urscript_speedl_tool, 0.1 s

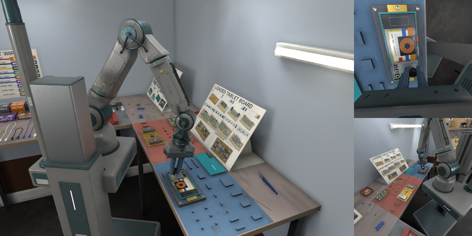R -12 589 789, -19 98 -7, -91 -21 -35, 17. Base. Camera 636, 0 41 91, 100 0 0

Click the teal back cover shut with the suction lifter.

speedl(in_tool([-0.009, 0.011, -0.058, 0.09, -0.05, -0.08]), a=5)
rq_move(255)
set_base([0.000, 0.000, 0.00])
